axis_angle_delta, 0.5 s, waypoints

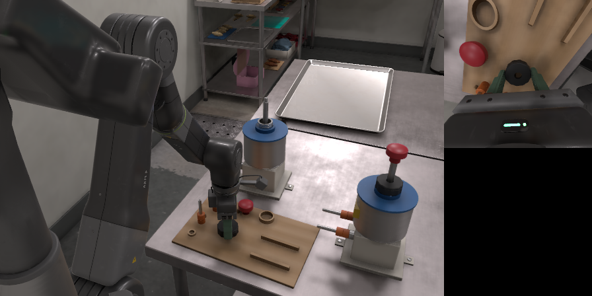R 333 -317 27, 0 0 -100, -95 30 0, 54. Base. Camera -424 -85 791, 80 -24 -55, -31 -95 -4

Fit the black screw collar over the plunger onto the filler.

position: 0.4 -0.5 7.3; rotation: 0.01 0.00 1.00 5.8; gripper: 4.5
base: 0.0 0.0 0.0
